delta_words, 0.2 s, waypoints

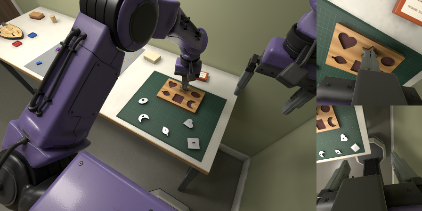R 234 284 221, 0 100 0, 87 0 -50, 94. L 114 519 469, 0 100 -1, 98 0 -21, 0. Camera 564, 0 82 57, 100 0 0

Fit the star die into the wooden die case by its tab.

R right 0 L down 10 close 1
